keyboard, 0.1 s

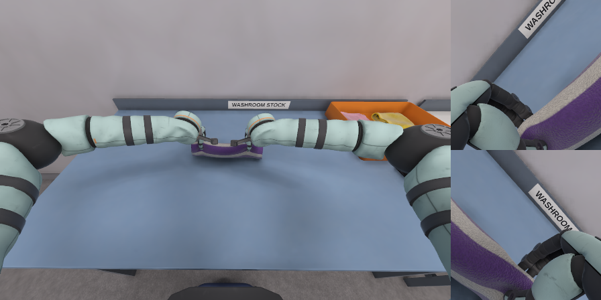R 91 422 424, 0 100 8, 2 -8 100, 21, tips 13 22 105, 17 56 106, 4 55 106. L -92 421 432, 1 100 8, -2 8 -100, 18, tips 12 -22 105, 18 -53 106, 3 -53 105. Base. Head 0 34. Camera 1296, 0 72 69, 100 0 0

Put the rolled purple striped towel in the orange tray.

R> r6 k1 x3 L> r7 s1 k1 x15
